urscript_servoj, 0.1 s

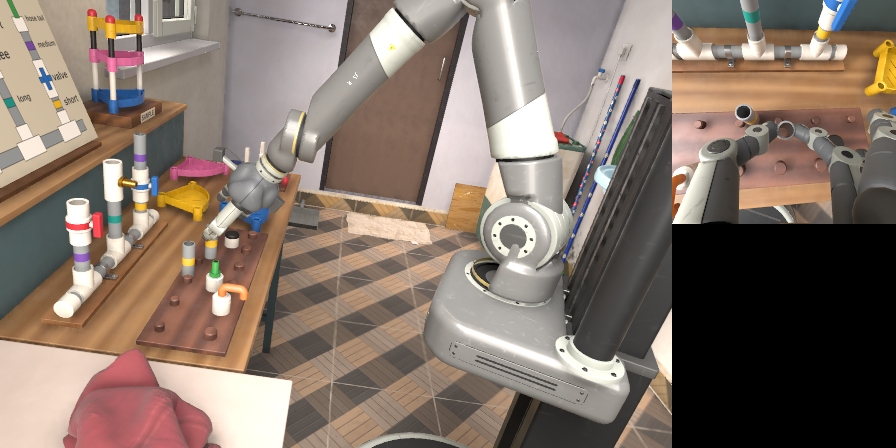R joints 17 20 19 126 70 2 2, 634 38 87, 56 13 -82, 27 -96 4, 17, tips 0 -19 175, 30 112 167, 0 21 177, -30 112 167. Torso joints 646. Base. Camera 122 792 544, 29 -86 -42, -91 -38 15
servoj([0.3007, 0.3484, 0.3403, 2.2063, 1.2257, 0.0272, 0.0387])
rq_move(226)
set_thumb([0.000, -0.019, 0.175])
set_index([0.030, 0.112, 0.167])
set_middle([0.000, 0.021, 0.177])
set_ring([-0.030, 0.112, 0.167])
set_torso([0.646])
set_base([0.000, 0.000, 0.0000])

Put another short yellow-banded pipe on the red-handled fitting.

servoj([0.0957, 0.3011, 0.1188, 2.1991, 1.0601, 0.1134, 0.2047])
rq_move(251)
set_thumb([0.000, 0.006, 0.163])
set_index([0.030, 0.104, 0.172])
set_middle([0.000, -0.020, 0.156])
set_ring([-0.030, 0.104, 0.172])
set_base([0.000, 0.000, -0.0002])
